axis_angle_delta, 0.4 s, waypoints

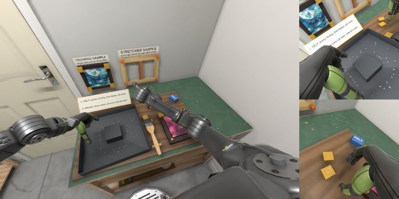R 565 -229 880, 20 1 -98, 27 -96 5, 57, tips 15 11 124, 24 82 125, 6 82 125, -10 40 66, -21 39 60. L 446 119 961, -10 -28 -95, -94 33 0, 71, tips 16 12 123, 15 -106 124, 6 -44 74, -10 -40 67, -21 -39 60. Base. Camera 100 -28 1429, 66 -25 -71, -35 -94 0

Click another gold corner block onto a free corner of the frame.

right position: 3.1 1.2 -0.2; rotation: 0.08 -0.10 -0.99 28.2; gripper: 5.7; thumb: 0.0 0.0 0.0; index: 0.0 0.0 0.0; middle: 0.0 0.0 0.0; ring: 0.0 0.0 0.0; little: 0.0 0.0 0.0
left position: 0.0 0.0 0.0; gripper: 7.1; thumb: 0.0 0.0 0.0; index: 0.0 0.0 0.0; middle: 0.0 0.0 0.0; ring: 0.0 0.0 0.0; little: 0.0 0.0 0.0
base: 0.0 0.0 0.0
